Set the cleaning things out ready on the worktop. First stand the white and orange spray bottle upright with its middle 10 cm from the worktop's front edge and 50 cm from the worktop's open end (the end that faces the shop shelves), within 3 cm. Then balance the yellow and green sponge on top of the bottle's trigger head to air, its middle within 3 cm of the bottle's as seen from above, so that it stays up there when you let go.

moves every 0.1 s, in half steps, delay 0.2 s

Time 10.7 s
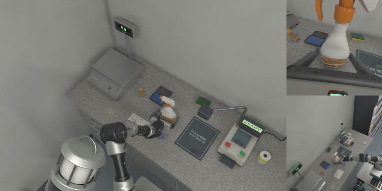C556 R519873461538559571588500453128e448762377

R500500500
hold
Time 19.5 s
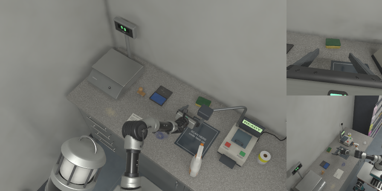C556 R567874466554553566578499437128e475775386

R518500521501490503500
R509500510499494502500
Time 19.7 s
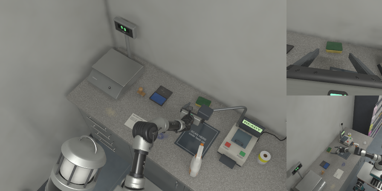C556 R571874472547552571584499445128e486776384

hold
R502500501500498500500
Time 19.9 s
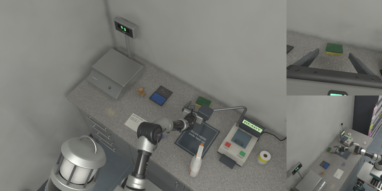C556 R573874474544552573585500448128e490777384

hold
hold
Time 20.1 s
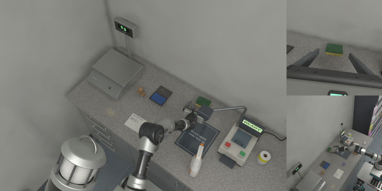C556 R574874475543553573586500449128e491777383

R501502503
R510510514
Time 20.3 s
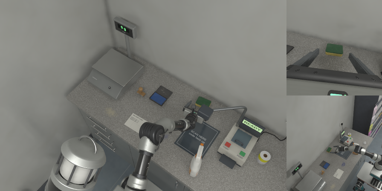C556 R574874475543553573586500449128e492777383

R519520530
R529532544
